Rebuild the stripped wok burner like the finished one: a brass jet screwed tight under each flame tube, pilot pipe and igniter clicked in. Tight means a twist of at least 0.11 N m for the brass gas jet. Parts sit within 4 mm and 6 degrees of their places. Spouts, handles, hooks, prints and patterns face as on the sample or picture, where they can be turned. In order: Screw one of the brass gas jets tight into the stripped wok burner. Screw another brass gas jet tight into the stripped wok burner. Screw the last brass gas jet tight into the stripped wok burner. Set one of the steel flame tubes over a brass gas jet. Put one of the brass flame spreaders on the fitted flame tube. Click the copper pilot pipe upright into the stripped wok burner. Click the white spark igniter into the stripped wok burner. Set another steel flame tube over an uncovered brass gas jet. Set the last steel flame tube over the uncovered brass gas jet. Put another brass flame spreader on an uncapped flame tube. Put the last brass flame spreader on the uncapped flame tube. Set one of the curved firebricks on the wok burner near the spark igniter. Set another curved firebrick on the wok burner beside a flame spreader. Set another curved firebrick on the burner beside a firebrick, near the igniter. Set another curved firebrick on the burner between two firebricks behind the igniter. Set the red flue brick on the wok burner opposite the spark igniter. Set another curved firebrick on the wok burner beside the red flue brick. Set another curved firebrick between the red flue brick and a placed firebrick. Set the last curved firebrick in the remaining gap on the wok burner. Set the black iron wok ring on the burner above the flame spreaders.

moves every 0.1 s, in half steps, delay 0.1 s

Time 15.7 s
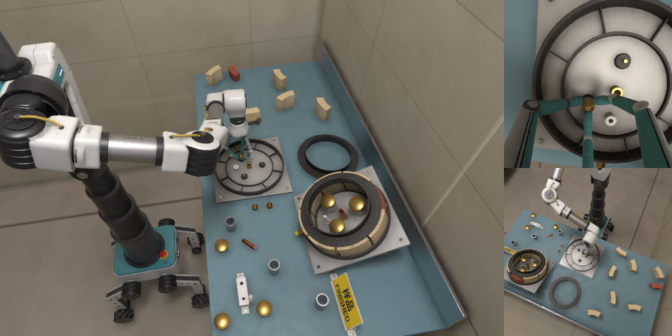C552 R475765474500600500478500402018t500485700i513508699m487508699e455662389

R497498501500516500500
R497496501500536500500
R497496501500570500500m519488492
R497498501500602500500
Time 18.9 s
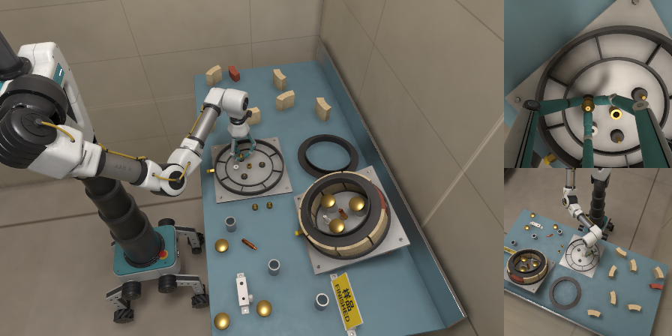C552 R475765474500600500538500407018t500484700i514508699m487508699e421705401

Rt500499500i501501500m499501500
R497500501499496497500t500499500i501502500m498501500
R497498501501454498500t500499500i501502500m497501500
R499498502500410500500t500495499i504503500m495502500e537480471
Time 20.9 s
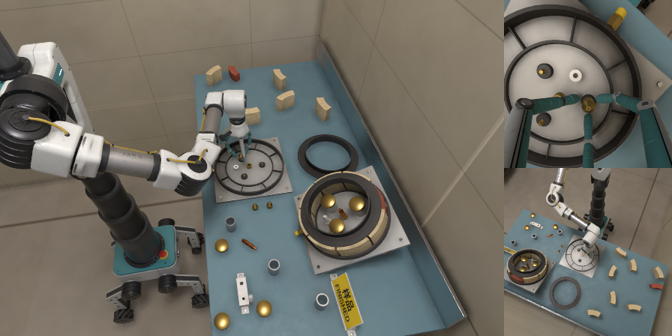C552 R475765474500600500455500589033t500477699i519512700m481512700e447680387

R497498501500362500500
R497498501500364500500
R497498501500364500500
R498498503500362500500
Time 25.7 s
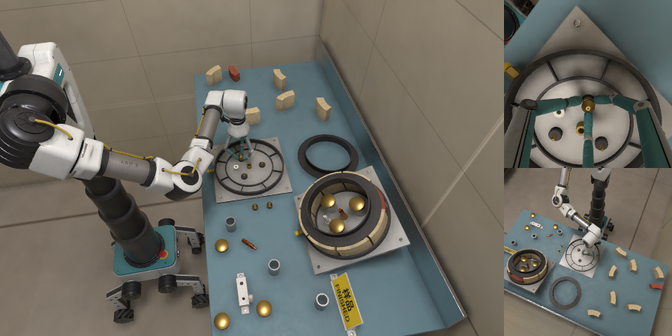C552 R475765474500600500593500538022t500483699i515509700m486509699e437693390

R499498502500390500500t500498500m497501500
R499496502500380500500i503502500m497501500
R499498502500376500500t500499501e531458491
R497498501500374500500t500498501
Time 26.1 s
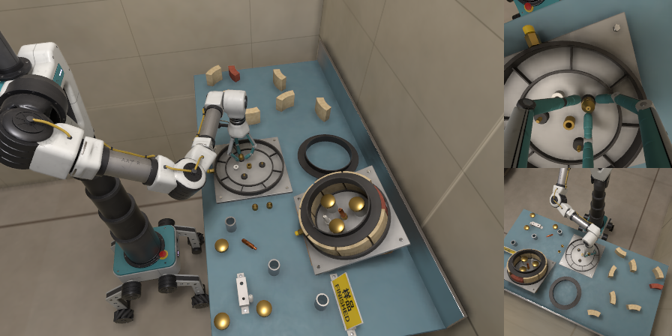C552 R475765474500600500550500586029t500480699i519511700m482511699e442687388

R497498501500374500500m499501500
R497498501500382500500t500503500i497498500m502499500
R499498502500418500500t500505500i495497500m504498500
Rt500505500
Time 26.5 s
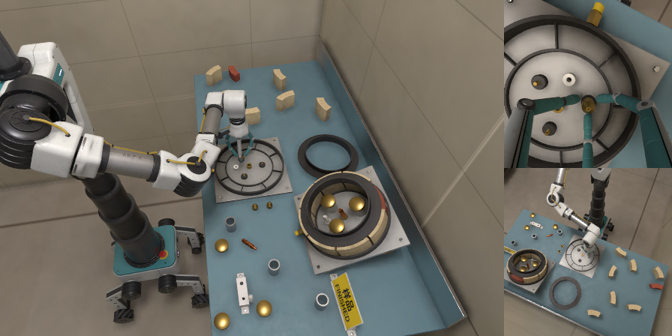C552 R475766474500600500488500599031t500479700i519511700m481511699e445682387

R497498501500486500500t500505500i495497500m504497500
R497496501500494500500t500505500i495497500m504497500
Rt500501500i499499500m501500500
Rt500505498i492495497m508496497
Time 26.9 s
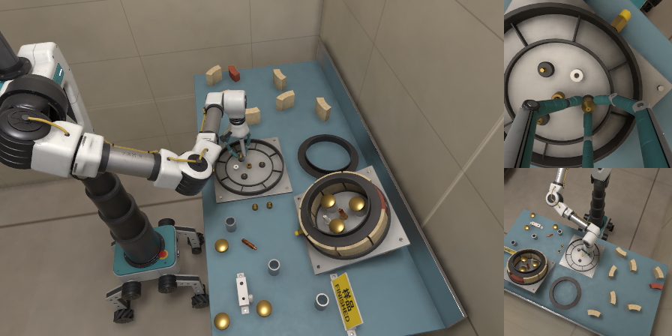C552 R475765474500600500469500595021t500484700i514509700m485509700e446681387

Rt500511496i485491494m515492494
Rt500516494i480488491m520488491
hold
Rt500514495m519489492
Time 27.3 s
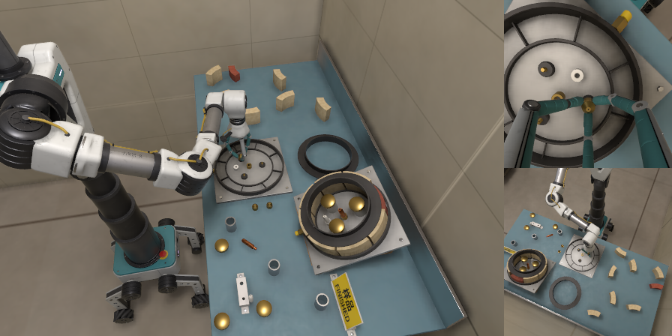C552 R475766473500600500468500595018t500486699i513508700m486508699e446681387

R498496503500506500500t500517494i477487490m522487491
R498496503500516500500i476486489m523486490
R498496503500524500500
R499496502500530500500t500518493m523486490
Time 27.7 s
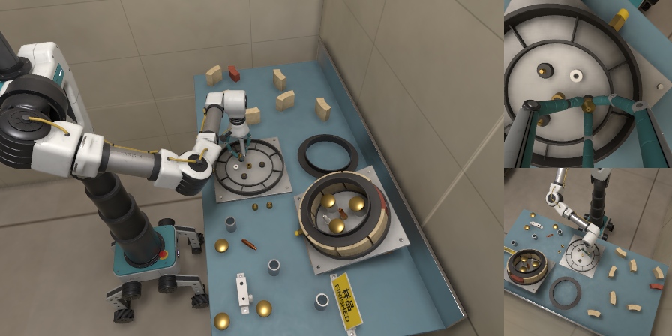C552 R475766474500600500473500596017t500486699i513508700m486508699e446681387

R497496501501530498500
R497498501501532498500
R499496502500532500500
R499496502498532499500
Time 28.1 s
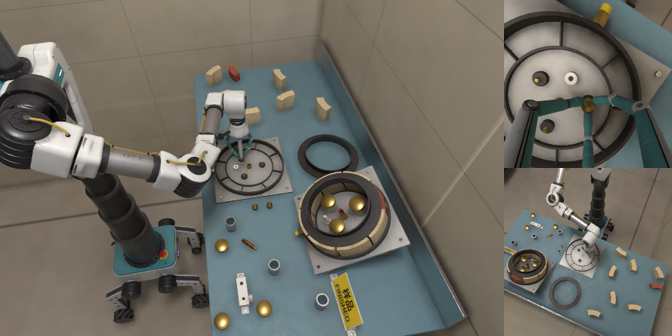C552 R475766474500600500494500600017t500486699i513508700m486508699e445683387

R498496503498532499500e498502503
R498496503500530500500
R499496502500530500500i475487489
R499496502500530500500
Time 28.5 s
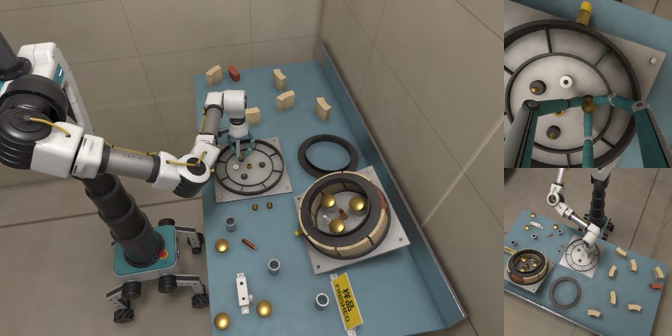C552 R475766474500600500510500599017t500486699i513507700m487508699e444684388

R499496502500532500500
R499496502500532500500
R499496502500532500500
R499496502498532499500
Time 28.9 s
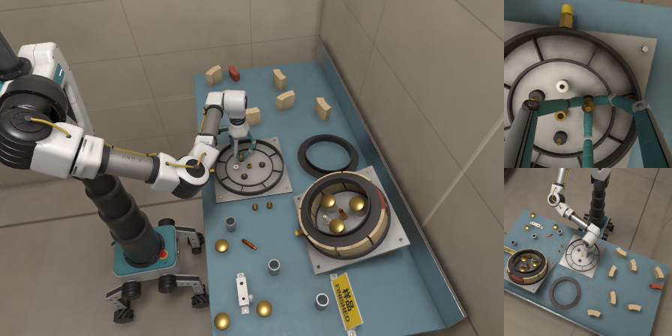C552 R475766474500600500531500595017t500486699i513508700m487508699e443686388

R499496502498532499500
R499496502498530499500
R499496502501530498500
R499496502501530498500
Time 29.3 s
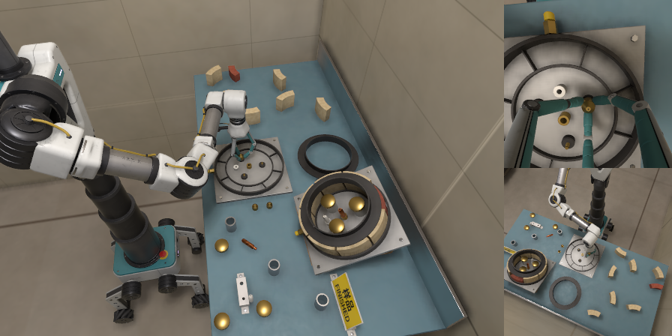C552 R475766474500600500548500588017t500486699i513508700m487508699e442687389

R499496502500532500500
R499496502500532500500
R499496502500532500500
R499496502500530500500
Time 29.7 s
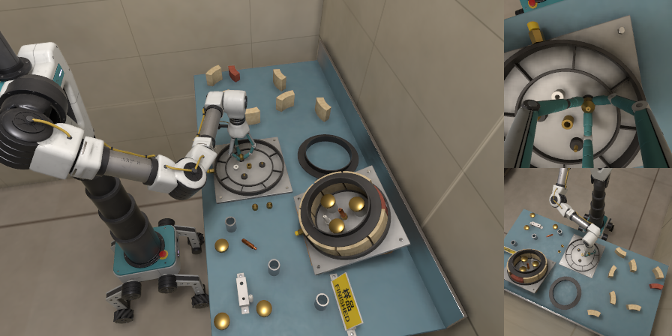C552 R475766474500600500564500577017t500486699i513508700m486508699e440689389

R499496502498530499500
R499496502498530499500
R497496501500532500500
R498496499500532500500e497504501
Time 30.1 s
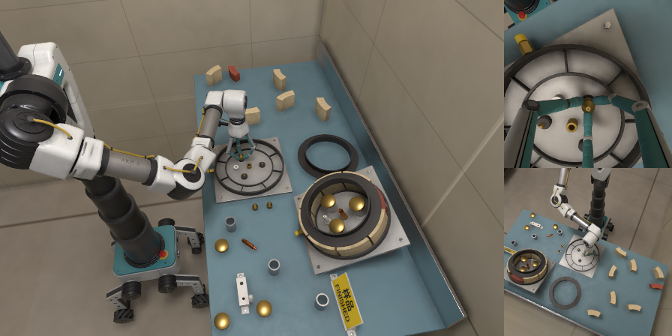C552 R475766474500600500577500564017t500486699i513508700m487508699e439691390

R500496500500532500500
R499496502498532499500
R499496502498532499500t500517494i474487488
R497496501500530500500
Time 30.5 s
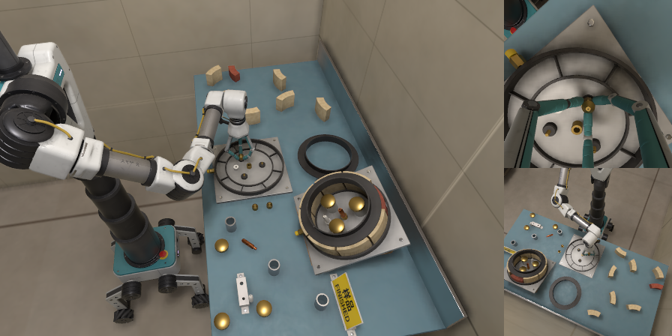C552 R475766474500600500587500550017t500486699i513507700m487508699e438692390

R500496500501530498500
R498496499501530498500
R498496499498532499500
R500496500500532500500
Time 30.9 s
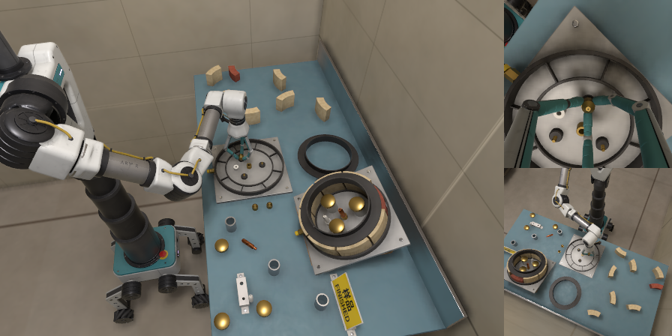C552 R475766474500600500595500531017t500486699i513508699m487508699e436694391

R500496500500532500500
R498496499500532500500
R498496499498532499500
R498496499498530499500
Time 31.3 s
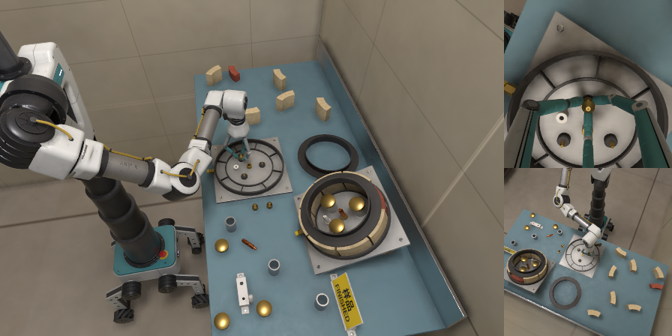C552 R475766474500600500599500512017t500485699i514507699m487508699e434696391

R497496501498530499500
R497496501500532500500
R499496502500532500500i473490488m521485490e495502504
R500496500500532500500
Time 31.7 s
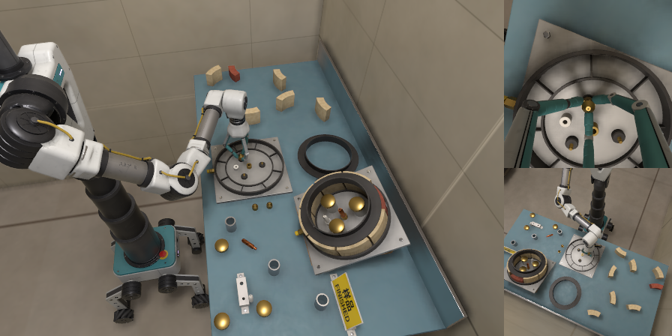C552 R475766474500600500600500493017t500485699i514506699m488509699e432697392

R500496500500532500500i472491488m520483490
R498496499500532500500
R498496499498532499500
R498496499498532499500i472493489m519481490
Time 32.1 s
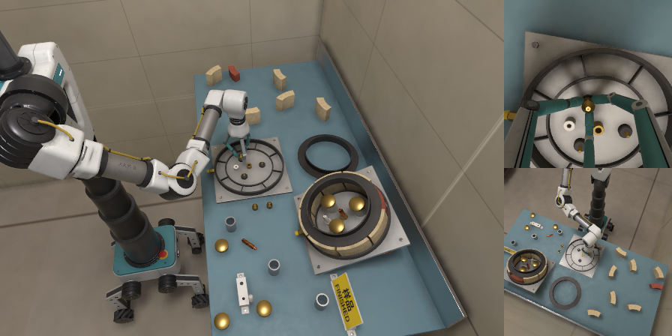C552 R475766474500600500597500475017t500485699i515505699m488509699e431698393

R498496499498532499500i470495489
R498496499500532500500
R498496499500528500500
R498496499500520500500i469496488m519481490
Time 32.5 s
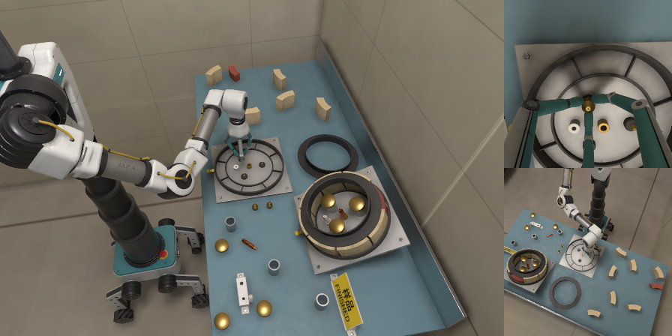C552 R475766474500600500590500457017t500486699i515505699m487509699e429700395

R498496499500514500500
R498496499498512499500
R497498501500500500500i468498488m519480490
hold
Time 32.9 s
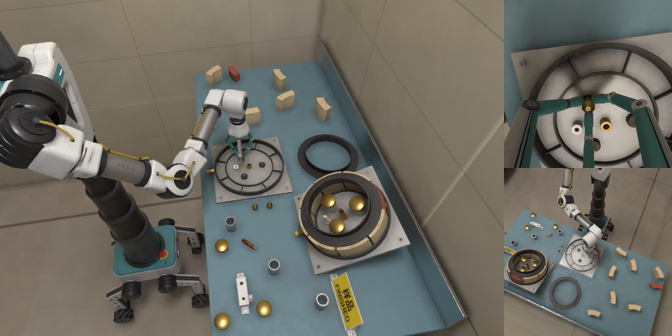C552 R475766474500600500588500452017t500486699i515505699m488509699e428700395

hold
Rt501517494i468499488m518479489
hold
Rt501516494i470496488m519482490
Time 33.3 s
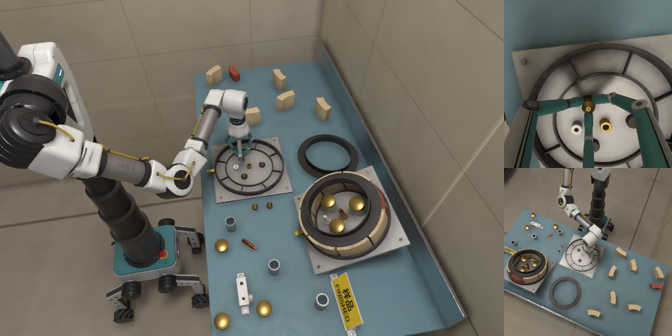C552 R475766474500600500589501454017t500486699i514505699m487509699e429700395

R497496501500498500500t500508498i486498496m509490496
R497494501500496500500t500501500i501498500m500500501
R497494501500494500500t500499500i501498500m499500500
Rt500499500i501500500m498500500
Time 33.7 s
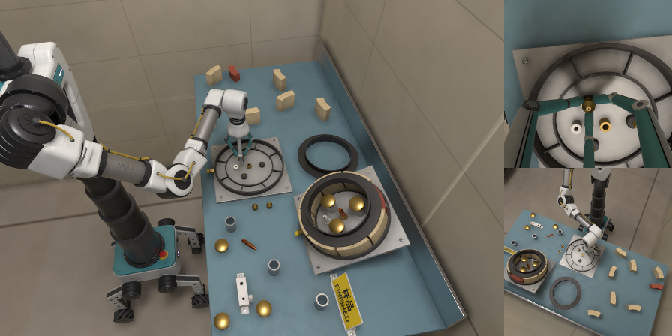C552 R475765474499600500589501455020t500485699i516506700m487510700e429700395

Rt500498499i501501499m498500499
Rt500497499i502502499m497501499
Rt500494500i504505499m495502500
Ri503505500
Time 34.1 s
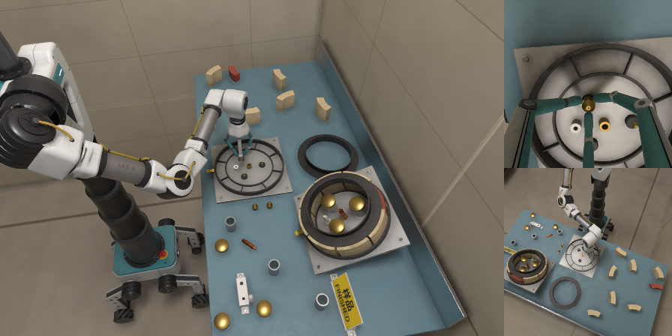C552 R475765474499600500590501457027t500480698i519508699m483511699e429700395

R499496502m497501501
R499484502500494500500
R500470496500482500500t500499500m499500500
R506454483500464500500
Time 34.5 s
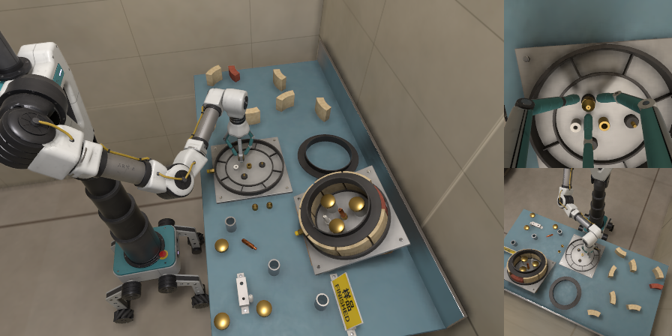C552 R475763474499600500592501460034t500477699i521511699m480512700e430699394

R515450464500446500500t500497501i502502501m498501500
R527462444500432500500
R534480425500422500500i501501500m498501500e541470422
R540490412500416500500e540466412
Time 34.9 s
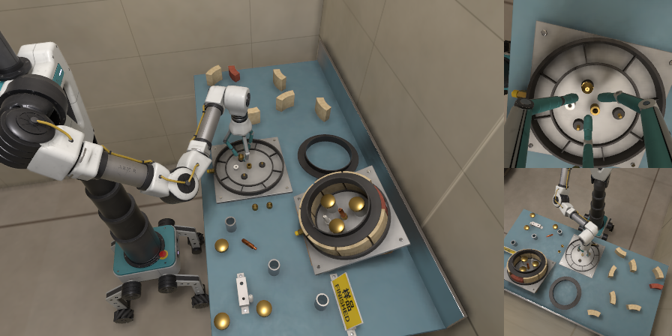C552 R478757467500600500599500490038t500475700i522513700m479512699e434697389

R543496407500414500500
R543496407500414500500
R543498407500414500500
R543496407500414500500
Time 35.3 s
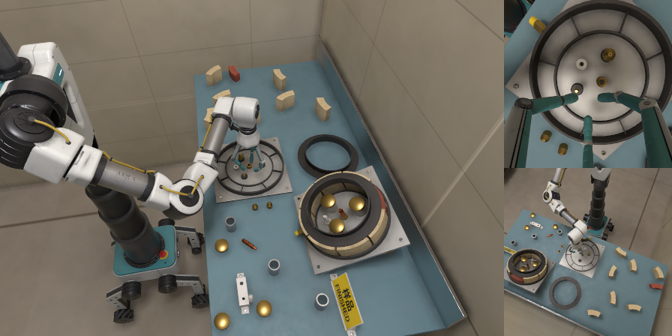C552 R486756451500600500592500540038t500474700i522512699m478513699e440691373

R545498408500414500500
R545498408500414500500
R542498408500414500500
R542496408500414500500
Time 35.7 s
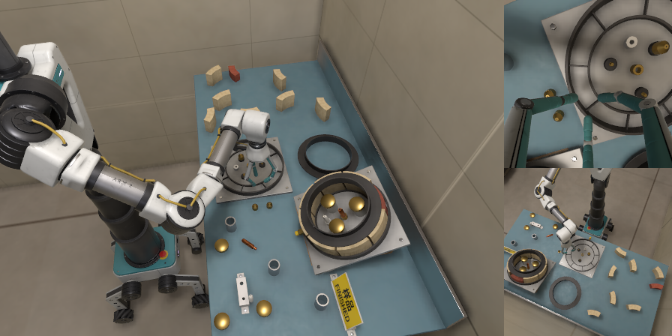C552 R494757434500600500560500580038t500474700i522512699m478513699e443685359

R539504414498414499500
R534518429498420499500e505470454
R526536446500430500500e502482471
R514542469500448500500e499494486
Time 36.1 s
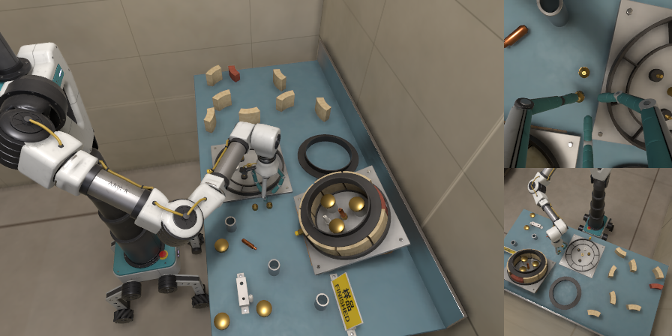C552 R501759420500600500515500599038t500474700i522512699m478513699e444679349

R507538485500466500500
R499524497
hold
R497502501499498497500
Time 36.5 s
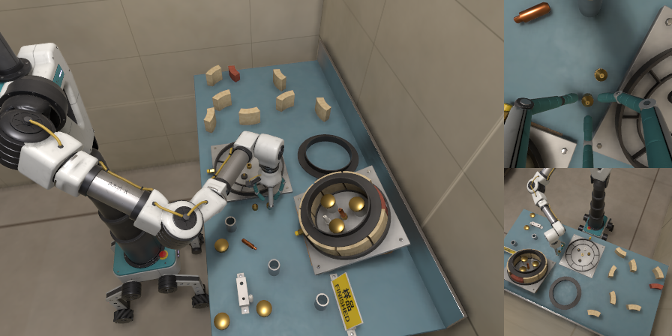C552 R502765417499600500495500600038t500474700i522512699m478513699e444678347

R497498501
hold
R497496501500500500500
R499502502
R499512502t500502500
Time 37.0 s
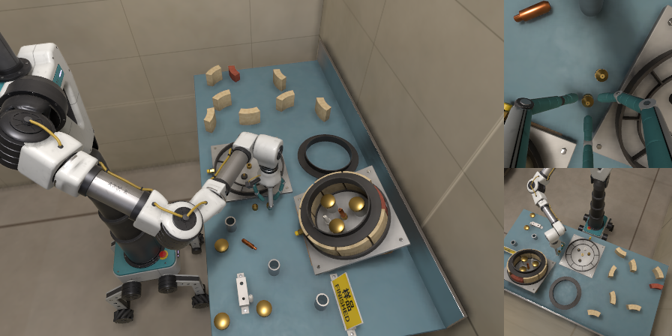C552 R502765417500600500494500600038t500474700i522512699m478513699e443679347

R501520503t500506500i496498500m504498500
R499526502500498500500
R499522502t500506500i496498500m504498500
R497516501t500506500i496498500m504497500
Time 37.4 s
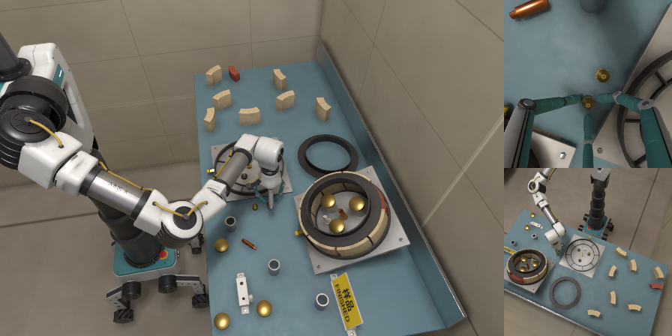C552 R503768417500600500494500600031t500479700i519511699m481511699e443680348

Rt500506499i496498500m504497500
Rt500506499i496498500m504498500
Rt500502500i496498500m504498500
Rt500503499i496497498m505498498
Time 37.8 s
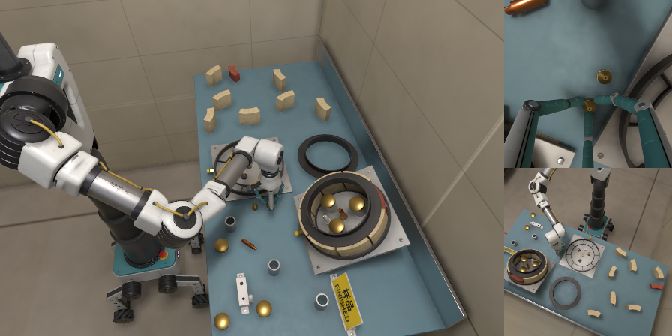C552 R503770417500600500493500600021t500486699i516509700m484509700e443681349

Rt500508497i490494496m510494496
Rt500513495i484491493m515491493
R498494503t500512496m515491494
R498482503500496500500
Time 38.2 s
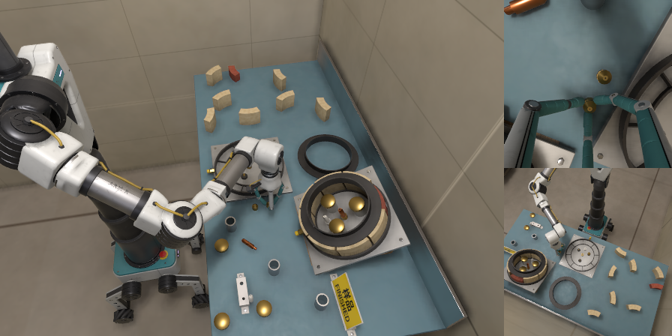C552 R502771417500600500493500600018t500488699i515509699m486508699e443681349

R498466508500490500500m515493495
R496444518500476500500
R496430530500460500500
R495436539500440500500
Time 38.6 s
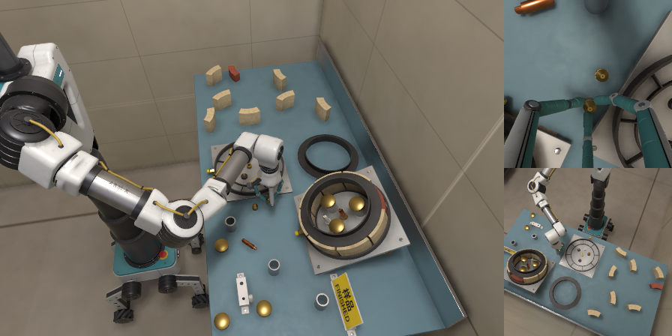C552 R502765418500600500485500599018t500488699i515509699m486508699e444679348

R493454542500426500500
R492470544500418500500
R491480549500416500500
R491486553500414500500
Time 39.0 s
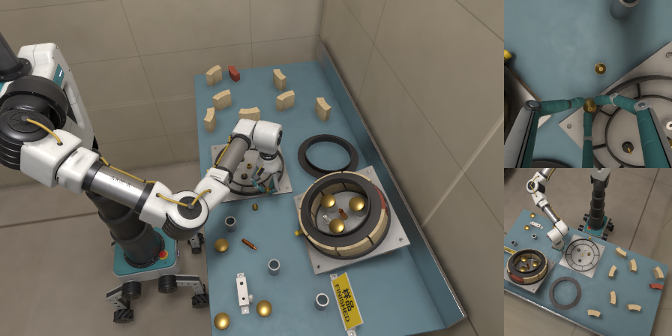C552 R501757426500600500444500583018t500488699i515509699m486508699e447674351

R491490560500414500500e520476540
R490492562500414500500
R492494563500414500500
R490496562501414498500
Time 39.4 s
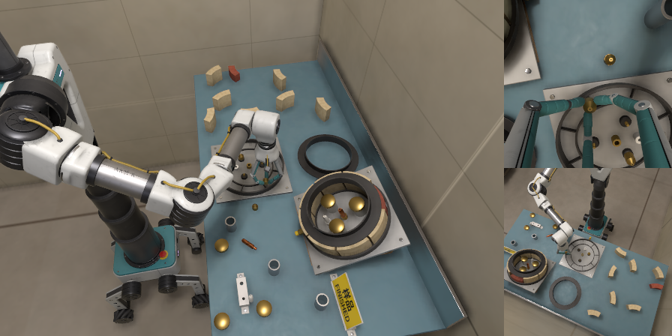C552 R500756437499600500408500539018t500488699i515509699m486508699e451670360

R491496565501414498500
R490498566501414498500t500510497i484491494m516494495
R489498571501414498500
R489500575500414500500
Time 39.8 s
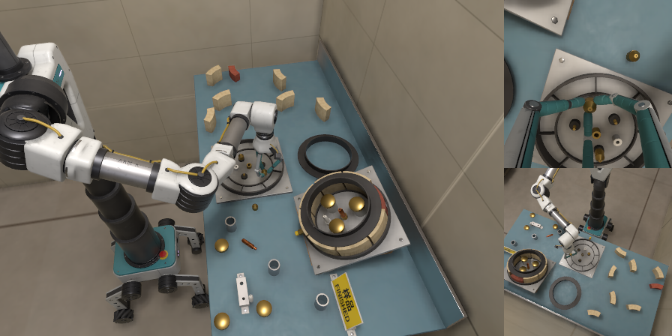C552 R499756447500600500400500494018t500488699i515509699m486508699e453668367

R487502574500414500500
R489506568500414500500
R491506560501416498500
R493508545501422498500
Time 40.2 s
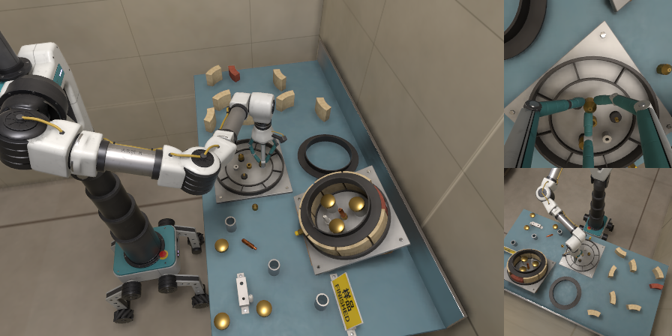C552 R498757460500600500420500441018t500488699i515509699m486509699e454666381

R494512534501432498500
R494516522501452498500
R495518516501474498500
R496512507500490500500e501498514
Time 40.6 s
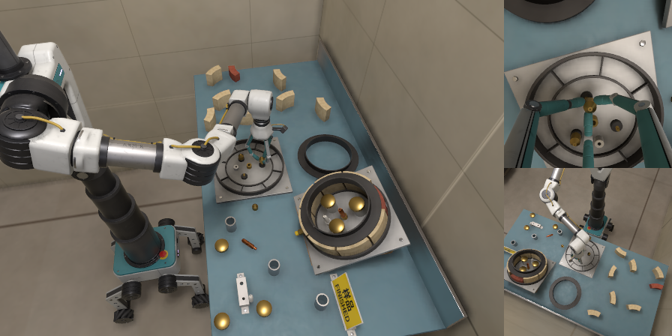C552 R497759465500600500442500419018t500488699i515509699m486509699e454666385

R498504503e501496510
hold
hold
R496498502t500509497i484492494m516492494
R497500505497500501500
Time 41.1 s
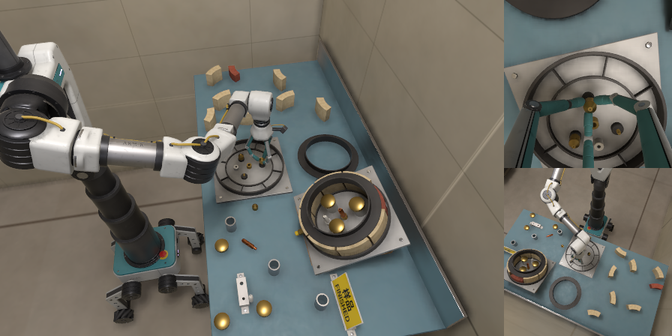C552 R497761465500600500444500417018t500488699i515509699m486509699e454666386

R499502509
R499504509495500501500
R500504504497500501500
R497508501
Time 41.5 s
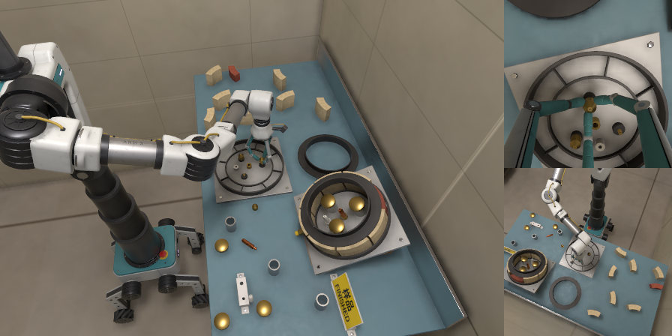C552 R497761466499600498444498417018t500488699i515509699m486508699e453666390

R497510501
R497514501
R496514502
R497510501
